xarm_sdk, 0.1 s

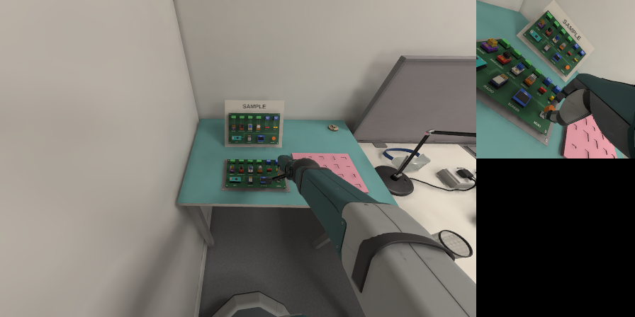R 158 609 60, 3 7 -100, 16 98 8, 5, tips 16 32 125, 16 61 126, 7 44 68. Base. Head 83 49. Camera -51 250 605, 7 65 -76, 99 -11 0
arm.set_servo_cartesian([158.2, 608.5, 60.0, 175.7, 0.9, 170.5])
arm.set_gripper_position(45)
arm.move_thumb(16.3, 32.4, 124.9)
arm.move_index(16.0, 61.3, 125.8)
arm.move_middle(6.6, 43.6, 68.0)
base.move(0.0, 0.0, 0.0)
head.move(83.4, 49.3)

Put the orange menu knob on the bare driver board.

arm.set_servo_cartesian([159.0, 607.5, 56.7, 176.2, 0.9, 170.5])
arm.set_gripper_position(0)
arm.move_thumb(15.3, 37.4, 122.9)
arm.move_index(16.6, 56.2, 124.5)
arm.move_middle(6.6, 43.6, 68.2)
base.move(-0.2, 0.0, 0.0)
head.move(83.5, 49.4)
